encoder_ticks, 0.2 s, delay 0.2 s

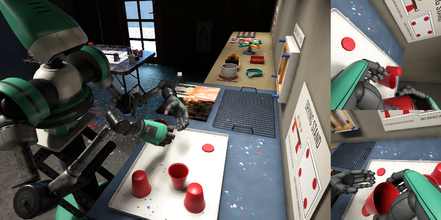R joints 43 33 -25 118 63 -79 70, 482 -24 1007, -21 76 -61, 96 5 -27, 62, tips 15 8 125, 21 85 126, 4 85 125, -12 79 121, -27 81 109. L joints 22 18 -4 115 67 -70 81, 517 59 1001, -1 -100 -1, -82 0 57, 68, tips 15 -6 125, 21 -90 126, 4 -88 125, -12 -89 122, -28 -91 109. Torso joints 229. Base. Camera 723 -619 1480, -29 80 -52, 95 31 -5
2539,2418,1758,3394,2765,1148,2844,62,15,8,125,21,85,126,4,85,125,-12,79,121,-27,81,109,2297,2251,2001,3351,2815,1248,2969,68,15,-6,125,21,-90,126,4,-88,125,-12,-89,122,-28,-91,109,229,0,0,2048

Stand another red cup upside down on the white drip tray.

2451,2393,1828,3371,2800,1227,2918,48,15,14,125,21,82,126,4,82,125,-12,80,121,-27,81,109,2297,2251,2001,3353,2812,1248,2974,63,15,-8,124,21,-88,126,4,-86,125,-12,-89,122,-28,-91,109,229,0,0,2048
